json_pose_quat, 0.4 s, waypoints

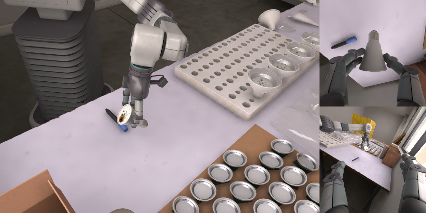R 510 -67 316, 41 91 -7, 85 -36 39, 126, tips 0 -75 146, 12 74 147, -12 74 147. L 694 478 141, 12 -15 -98, 93 35 6, 42, tips 0 32 145, 12 -25 147, -12 -30 147. Camera 1250 566 709, -73 -1 -68, -7 100 6
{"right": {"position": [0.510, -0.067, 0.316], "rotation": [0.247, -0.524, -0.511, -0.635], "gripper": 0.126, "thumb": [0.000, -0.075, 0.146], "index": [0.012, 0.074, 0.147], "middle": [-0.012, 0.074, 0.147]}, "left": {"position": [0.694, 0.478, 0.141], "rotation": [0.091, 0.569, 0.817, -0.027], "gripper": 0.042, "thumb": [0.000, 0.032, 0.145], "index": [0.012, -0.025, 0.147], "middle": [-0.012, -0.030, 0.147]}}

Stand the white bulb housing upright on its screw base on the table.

{"left": {"position": [0.659, 0.489, 0.151], "rotation": [0.231, 0.414, 0.874, -0.107], "gripper": 0.027, "thumb": [0.000, 0.021, 0.143], "index": [0.012, -0.016, 0.145], "middle": [-0.012, -0.021, 0.145]}}
